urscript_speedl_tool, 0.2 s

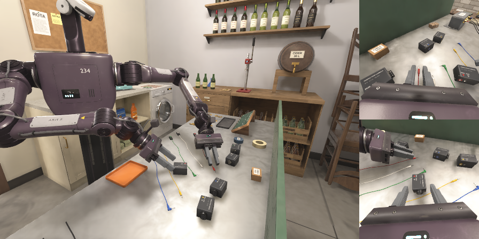R -28 359 556, 76 64 -3, -4 0 -100, 58. L 136 371 579, 12 52 -85, -99 0 -13, 18. Camera 400, 0 32 95, 100 -1 0

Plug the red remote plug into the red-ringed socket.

speedl(in_tool([-0.020, -0.002, 0.060, 0.00, 0.00, 0.00]), a=5) # right
rq_move(121) # right
speedl(in_tool([-0.027, 0.002, 0.040, 0.00, 0.00, 0.00]), a=5) # left
rq_move(214) # left
